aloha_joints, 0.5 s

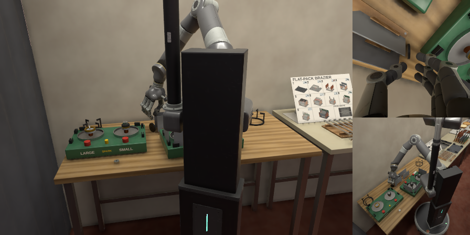R joints -25 47 33 108 -44 24 -76, 392 486 124, 2 28 -96, -87 48 12, 20, tips 0 -23 176, 30 20 178, 0 20 178, -30 20 178. Torso joints 908. Base. Camera -921 -193 656, 87 35 -36, 36 -93 -3
[-0.440, 0.822, 0.569, 1.877, -0.775, 0.426, -1.318, 0.13, 0.000, -0.023, 0.176, 0.030, 0.020, 0.178, 0.000, 0.020, 0.178, -0.030, 0.020, 0.178, 0.908, 0.000, 0.000, 0.000]

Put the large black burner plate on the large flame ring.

[-0.516, 0.918, 0.468, 1.849, -0.808, 0.312, -1.237, 0.13, 0.000, -0.023, 0.176, 0.030, 0.021, 0.178, 0.000, 0.021, 0.178, -0.030, 0.021, 0.178, 0.908, 0.000, 0.000, 0.000]
